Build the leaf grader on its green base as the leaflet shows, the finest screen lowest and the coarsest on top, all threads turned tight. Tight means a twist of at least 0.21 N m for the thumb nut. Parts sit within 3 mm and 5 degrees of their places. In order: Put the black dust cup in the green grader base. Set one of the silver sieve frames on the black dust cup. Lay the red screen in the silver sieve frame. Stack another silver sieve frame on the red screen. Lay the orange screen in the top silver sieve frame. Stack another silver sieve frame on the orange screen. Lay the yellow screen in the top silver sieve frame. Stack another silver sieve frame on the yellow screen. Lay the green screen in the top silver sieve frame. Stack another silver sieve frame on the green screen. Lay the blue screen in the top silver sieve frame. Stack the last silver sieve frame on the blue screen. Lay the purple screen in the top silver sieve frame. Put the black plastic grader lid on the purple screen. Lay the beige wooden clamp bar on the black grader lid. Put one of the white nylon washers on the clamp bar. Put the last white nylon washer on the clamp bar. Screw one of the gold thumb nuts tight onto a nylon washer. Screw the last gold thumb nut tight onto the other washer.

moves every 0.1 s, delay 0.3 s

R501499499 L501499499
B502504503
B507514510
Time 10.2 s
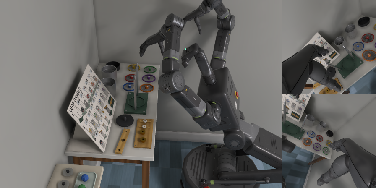C537 R572688663500600500404500526096t515488623i521606624m504606625r487607622l472604602e634691702 L517697611500600500596500474096t515512623i521394624m504394625r487393622l472396602e536696542

B513528519
B518540527
B521550533
B522553536
B522551535
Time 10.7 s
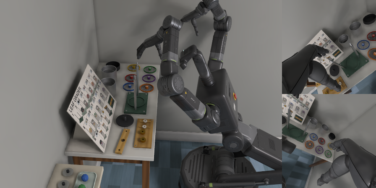C537 R564688655500600499403500523096t515488623i521606624m504606625r487607622l472604602e627691697 L511697600500600499597500478096t515512623i521394624m504394625r487393622l472396602e533697534

B520546532
B516536525
B511524517
B505511507
hold
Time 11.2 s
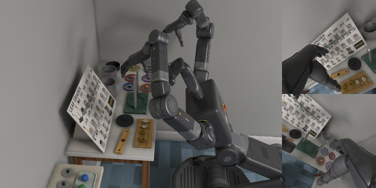C537 R539688620500600500400500510096t515488623i521606624m504606625r487607622l472604602e596691672 L493697559500600500600500490096t515512623i521394624m504394625r487393622l472396602e525696498

hold
hold
hold
hold
hold
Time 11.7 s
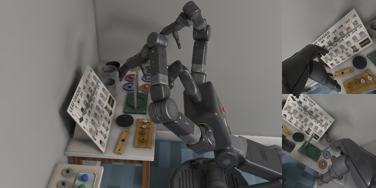C537 R537688616500600500400500508096t515488623i521606624m504606625r487607622l472604602e590691665 L492696554500600500600500492096t515512623i521394624m504394625r487393622l472396602e523696490

hold
hold
hold
hold
hold
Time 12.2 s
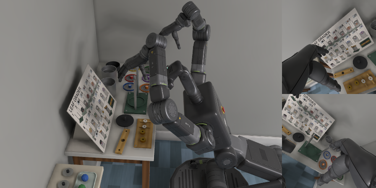C537 R536688615500600500400500508096t515488623i521606624m504606625r487607622l472604602e590691665 L491697553500600500600500492096t515512623i521394624m504394625r487393622l472396602e523696489

Rt500497499i500504498m500501499
Rt500490495i500512494m500508496r500504498l500502499
Rt500482489i500519487m500516490r500512493l499507495
Rt501480486i500521485m500517488r500516490l499513490
Rt500485488i500515488m500516487r500516488l499515487
Rt498492493i500508492m500510491l498515486
Rt497497497m500506495r500508493
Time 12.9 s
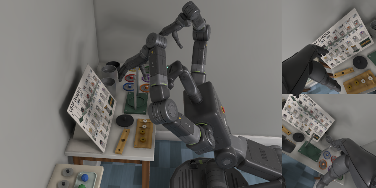C537 R536688615500600500400500508096t515475616i521618618m504617619r487614618l472608600e590691665 L491697553500600500600500492096t515512623i521394624m504394625r487393622l472396602e523696489

Rr500506495
R501499500t501502501i500497503m500498502r500498502l501497504
R496503505t502507506i500491508m500492507r500490508l502491509
R490509511t502512509i500488510m500489510r500488510l502489511
R481518522t501511508i500487509m500488509r500488509l501495505
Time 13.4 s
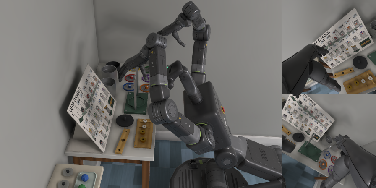C537 R536688615500600500400500508096t513464607i521629607m504630608r487630605l470623586e590691665 L491697553500600500600500492096t515512623i521394624m504394625r487393622l472396602e523696489

R473524531t500509506i500493505m500489508r500495504l500496503
R468528538500501500500i500495503m500494503r500495503
R467529538500502500500t500504502i500496502m500496502
R468530537500503500500t500503502i500499501m500499500
R468529537500503501500t500503501i500494503m500496502
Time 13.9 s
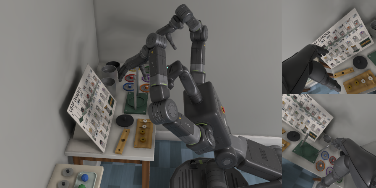C537 R527696625500600500400500508096t515477617i521615619m504615620r487616617l472610598e587696672 L491697553500600500600500492096t515512623i521394624m504394625r487393622l472396602e523696489

R467529538501503501500t500494497i500500501m500500501
R467529538501504501500t500501500i500499500
R467529536501505500500t500501501m500501500
R467529537500505500500t502503502e487522515
R467529537500505500500t500501501
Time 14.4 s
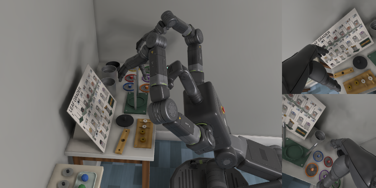C537 R510712645500600500401500513096t515479618i521611621m504612622r487613618l473608600e583708684 L491697553500600500600500492096t515512623i521394624m504394625r487393622l472396602e523696489

R468529537500505501500
R468529537501505501500
R468529537501505501500
R467529537501505500500
R467529537500504500500
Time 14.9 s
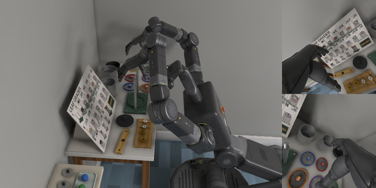C537 R493728665500600499402501521096t515481620i521611620m504612622r487613618l472608600e577718691 L491697553500600500600500492096t515512623i521394624m504394625r487393622l472396602e523696489

R467528537500504501500
R468528537500504501500
R467528537501503501500l499503498
R467529537501503501500
R467528537
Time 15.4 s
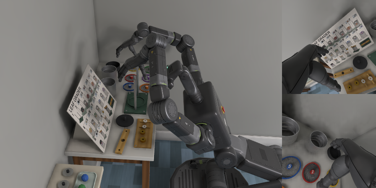C537 R476743684501600499404501529096t515481620i521611620m504612622r487613618l472608600e572723693 L491697553500600500600500492096t515512623i521394624m504394625r487393622l472396602e523696489

R467528537l500500499
R467528536500501501500l500499500
R468527535
R474521528
R482513518
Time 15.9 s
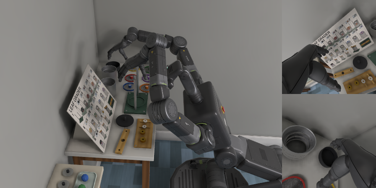C537 R459759704501600500405501532096t515482620i521611620m504612622r487613618l472610598e561726692 L491697553500600500600500492096t515512623i521394624m504394625r487393622l472396602e523696489

R491505508
R497500502
hold
hold
hold
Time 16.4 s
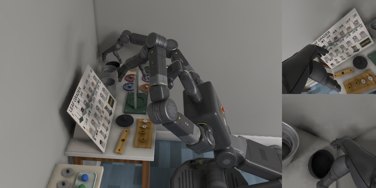C537 R449768716500600500405500533096t515482620i521611620m504612622r487613618l472610598e548729688 L491697553500600500600500492096t515512623i521394624m504394625r487393622l472396602e523696489

hold
hold
R501496498
R502496498
hold
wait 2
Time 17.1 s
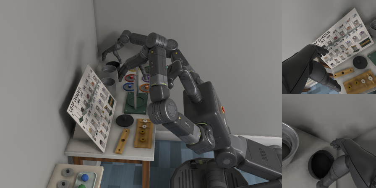C537 R449767715500600500405500533096t515482620i521611620m504612622r487613618l472610598e548729688 L491697553500600500600500492096t515512623i521394624m504394625r487393622l472396602e523696489

R501504499
R501510499
R501516499
R501517499t500504502i500500501m500497502r500497502l500496503
R501516499t500509504i500494504m500491503r500492504l500492506
R501512499t500513504i500490505m500488503r500488503l501490507
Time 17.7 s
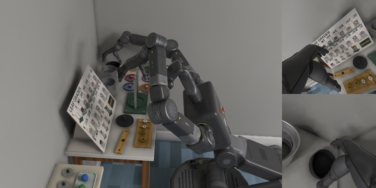C537 R449770715500600500405500533096t515482620i521611620m504612622r487613618l472610598e548730689 L491697553500600500600500492096t515512623i521394624m504394625r487393622l472396602e523696489

R502506499t500513503i500486504m500488502r500488502l501492505
Rt500502501i500488502m500489501r500489500l501493503
Rt500504501i500499500m500498500r500498500l500499500
Rt500526504i500494503m500494501
Rt501548502i499486504m500491501
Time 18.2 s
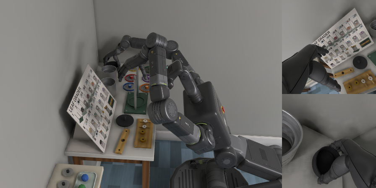C537 R449777715500600500405500533096t515491623i521602625m504602625r488600622l472599605e549732690 L491697553500600500600500492096t515512623i521394624m504394625r487393622l472396602e523696489

Rt501550500i499479504m500486501
R500500499t502550499i499471504m501479499r500491501l500500501
R500499499i499469504m501478499l500497502
R501496499t501549499
R502490498i498473504r501492501
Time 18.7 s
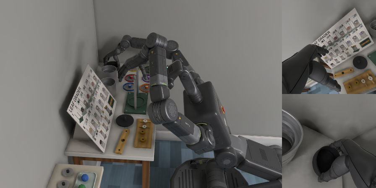C537 R449776715500600500406500533094t515495625i521605625m503604625r487601621l472599605e549732690 L491697553500600500600500492096t515512623i521394624m504394625r487393622l472396602e523696489

R502480498
R505467494
R510456488
R515451479500499500500
R519453471500497500500
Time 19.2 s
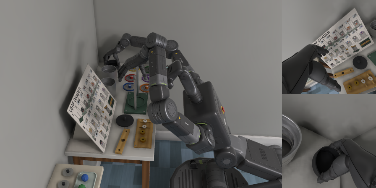C537 R450772715500600500405500533095t516492624i521602625m503602625r487598622l472596607e549731689 L491697553500600500600500492096t515512623i521394624m504394625r487393622l472396602e523696489

R520462463501496500500t499552499m502481500
R519470456500496500500
R516479450500495499500e511493500
R513486447500495499500
R511492444500494500500
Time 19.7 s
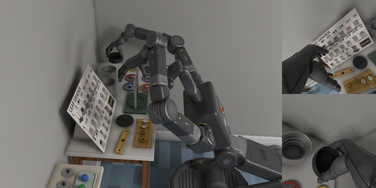C537 R457751702499600500404499529094t516492624i521602625m503602625r487598622l472596607e556723689 L491697553500600500600500492096t515512623i521394624m504394625r487393622l472396602e523696489

R510496443499494500500
R511498443499494500500
R511499443500494500500
R510499444500495500500
R510499444500495499500
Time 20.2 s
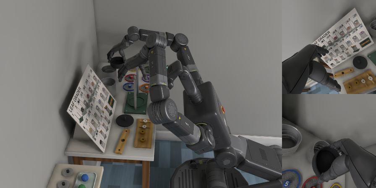C537 R463746675500600500402500520094t515493624i521602625m503602625r487598622l472596607e561719688 L491697553500600500600500492096t515512623i521394624m504394625r487393622l472396602e523696489

R510498444499495499500
R510497444499496500500e490486486
R510498443500497500500e488485484
R511500443500498500500
R513504446
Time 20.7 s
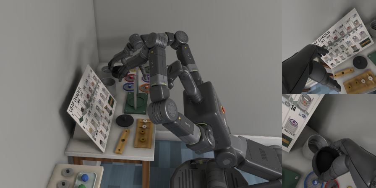C537 R467746646500600500401500511094t515493624i521602625m503602625r487598622l472596607e560712684 L491697553500600500600500492096t515512623i521394624m504394625r487393622l472396602e523696489

R517510450t498551499i498474504r502492501
R522518459500499500500
R528526471
R533532484
R537535493
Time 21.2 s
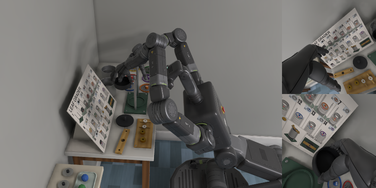C537 R474749619500600500400500509095t515492624i521602625m503602625r487598622l472596607e555704674 L491697553500600500600500492096t515512623i521394624m504394625r487393622l472396602e523696489

R536531498
R527521500t501552499i497475503
R517512501
hold
hold
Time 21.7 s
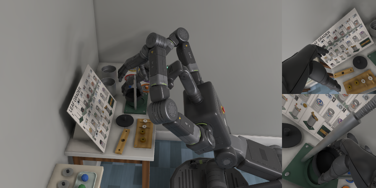C537 R490765613500600500400500508095t514492624i522602625m503602625r487598622l472596607e559703676 L491697553500600500600500492096t515512623i521394624m504394625r487393622l472396602e523696489

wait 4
Rt502552499r502493501
R501499500
hold
hold
hold
R501500499499500501500
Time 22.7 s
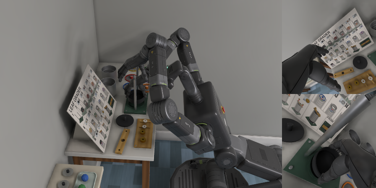C537 R493768613500600500400500508095t514492624i521602625m503601626r487598622l472596607e560704677 L491697553500600500600500492096t515512623i521394624m504394625r487393622l472396602e523696489

R501500500498500501500
R501500500497500501500
R501500500497500501500
R502501500497500501500
R502501500497500501500
R501504500498500501500t503552499i496476503m502482499e498508505
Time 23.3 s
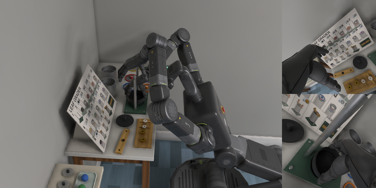C537 R493768614499600497400499508095t514492624i521602625m503601626r487598622l472596607e561705679 L491697553500600500600500492096t515512623i521394624m504394625r487393622l472396602e523696489

R501508499499500501500
R501510499
R501507499t501540502i497483503m502487500r501496500
R501504499t499513503i499494502m501496501r500499500
R501503499t499500500i501501500m500501500r500501500
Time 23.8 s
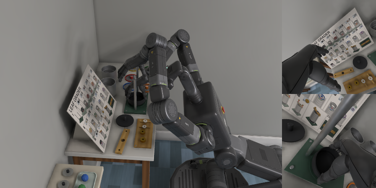C537 R493771614498600494400498508095t516491624i521602625m503601626r487597622l472596607e561709681 L491697553500600500600500492096t515512623i521394624m504394625r487393622l472396602e523697489

Rt499499500i500502500m500502500r500502500l500501499
Ri500503499m500502500r501503500l500502499
Rt500499500i500503499m500502500r501503500l500503499
Rt500496498i500507497m500506498r500507500l500507497
Rt500492496i500512494m500508497r500511497l500510494
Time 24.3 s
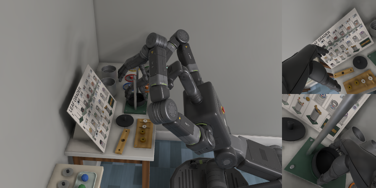C537 R493773613498600493400498508096t515488623i521603625m503602626r487599622l472595607e560709681 L491697553500600500600500492096t515512623i521394624m504394625r487393622l472396602e523696489

Rt500495497i500507496
Rt500499499i500504498l500506496
Rr500502499
hold
Rl499503498
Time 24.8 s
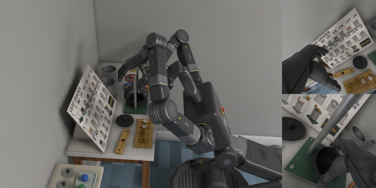C537 R493774614497600494400498508096t515481620i521610623m503611623r487610620l473603603e560709681 L491697553500600500600500492096t515512623i521394624m504394625r487393622l472396602e523696489

hold
R501497499
R501491499
R500482499
R498476497
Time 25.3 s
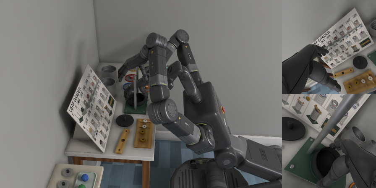C537 R493773614497600494400498508096t515483620i521607624m503611623r487611619l473603603e560709681 L491697553500600500600500492096t515512623i521394624m504394625r487393622l472396602e523696489

R494472495t500499499i500505497m501501499r500501499l499504497
R483468491i500505497
R472465489i500504497
R464465497r500501500
R462468509l500504497
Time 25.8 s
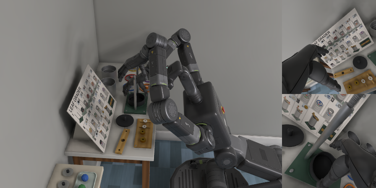C537 R491764612497600494400498508096t515482620i521608623m504611622r487612619l473603603e562707680 L491697553500600500600500492096t515512623i521394624m504394625r487393622l472396602e523696489

R464475526e487507502
R468482537501500500500i501504497e490512508
R472490545502500500500e494515511
R475497548
R477502550502501500500l499504498
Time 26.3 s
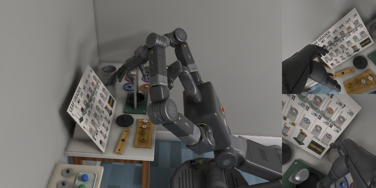C537 R473749617498600494400499508096t515482619i520608623m504612622r487613618l473604602e555703674 L491697553500600500600500492096t515512623i521394624m504394625r487393622l472396602e523696489

R479504551503501500500
R480504550503500500500l499504497
R480505550502500499500l499503498
R479505550502500499500
R480505549
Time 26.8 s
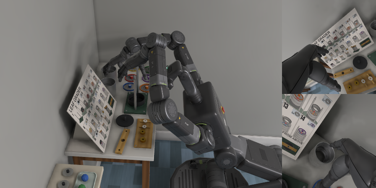C537 R461749642499600497400499508096t515482619i521608623m504612622r487613618l473608600e554711680 L491697553500600500600500492096t515512623i521394624m504394625r487393622l472396602e523696489

R480504549
R482504547
R486503536501500501500
R491501524
R496499511
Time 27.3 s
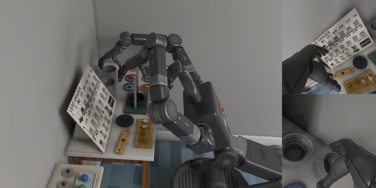C537 R450752669501600499400501508096t515482619i521608623m504612622r487613618l472610598e551717683 L491697553500600500600500492096t515512623i521394624m504394625r487393622l472396602e523696489

hold
hold
hold
hold
R500505499
R500511499
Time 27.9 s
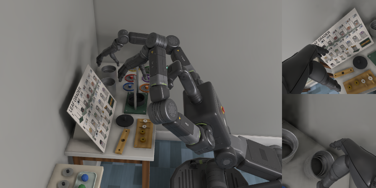C537 R447753678500600500400500508096t515482619i521608623m504612622r487613618l472610598e548720683 L491697553500600500600500492096t515512623i521394624m504394625r487393622l472396602e523696489

R501517499
R501518499t500501501i500496501m500498501r500497502l500493505
R501516499t500507504i500490502m500492503r500491503l500489507
R501513499t500510505i500487502m500489504r500487503l500487507
Rt500511504i500494500m500490502r500488502
R502502499t500499499i500505498m500491501r500490501l501492504
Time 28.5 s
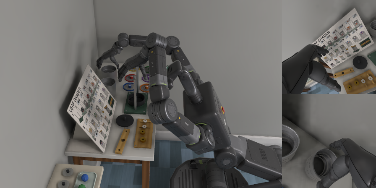C537 R446759678500600500400500508096t515482619i521607624m504612622r487613619l472609599e548722685 L491697553500600500600500492096t515512623i521394624m504394625r487393622l472396602e523696489

Ri500507499m500488500r500488500l500499501
Rt500501500i500500501m499500500r500496500l500499501
Rt500521505i500486502m500498500
Rt500543505i499476502m500496500r501500500
Rt501552502i499473500m500486500r501493500
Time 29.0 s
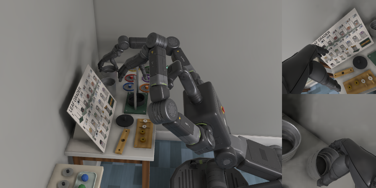C537 R447763678500600500400500508096t515485622i521602625m504598625r487595622l472594607e549723686 L491697553500600500600500492096t515512623i521394624m504394625r487393622l472396602e523696489

R500499499m500484500r501491501
R500498499t501552501i499470499m500480499r501490501l500497501
R500495499
R501489499
R501480498
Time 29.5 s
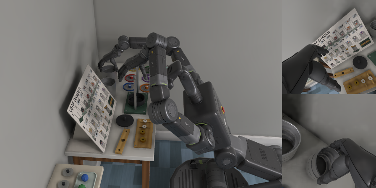C537 R447763678500600500400500508093t516490623i521597626m504599625r487596621l472595607e549723686 L491697553500600500600500492096t515512623i521394624m504394625r487393622l472396602e523696489

R504471491
R509466481
R514469469
R518479457t500552501m501481499
R521490451e506490497
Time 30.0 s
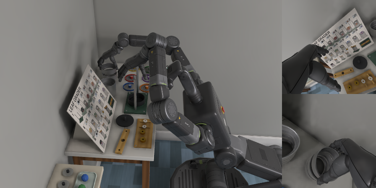C537 R447757677500600500400500508093t516489623i521596625m503599625r487595622l472592608e548721684 L491697553500600500600500492096t515512623i521394624m504394625r487393622l472396602e523696489

R523495449
R523497448
R523498447
R523499447
R523499448t499551501
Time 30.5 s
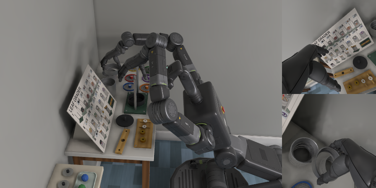C537 R455748656500600500400500508093t516489623i521596625m504599625r487595622l472592608e553714682 L491697553500600500600500492096t515512623i521394624m504394625r487393622l472396602e523696489

R524500448
R525502450
R530507455
R535513464e504492494
R540519476e508498502
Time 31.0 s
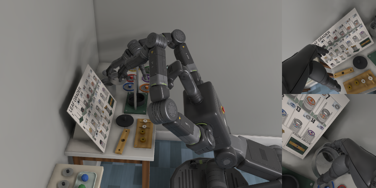C537 R466748630500600500400500508093t516489623i521596625m504599625r487595622l472592608e554706676 L491697553500600500600500492096t515512623i521394624m504394625r487393622l472396602e523696489

R543523487e513503508
R540522495
R530516499
R518508500t498550501m501481499
hold
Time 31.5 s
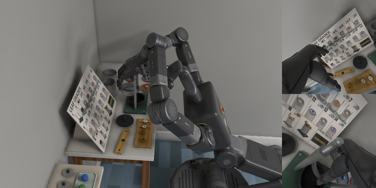C537 R484756614499600500400499508093t516489623i521596625m504599625r487595622l472592608e558702675 L491697553500600500600500492096t515512623i521394624m504394625r487393622l472396602e523696489

R503499499
hold
hold
R500500499501500499500
R499503499502500499500
